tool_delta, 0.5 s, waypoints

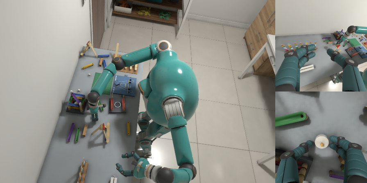R -117 1401 748, -1 100 0, 29 0 -96, 45, tips 0 -32 145, 12 30 146, -12 30 146. L 72 1050 324, -73 54 41, 39 -15 91, 30, tips 0 24 146, 12 -23 147, -12 -23 147. Base. Camera 1421, 11 81 57, 99 -14 0

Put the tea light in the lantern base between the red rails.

R501499499500500500485t500509500i500493500m500491500 L500500500500500500499t500500500i500501500m500501500 B500500500
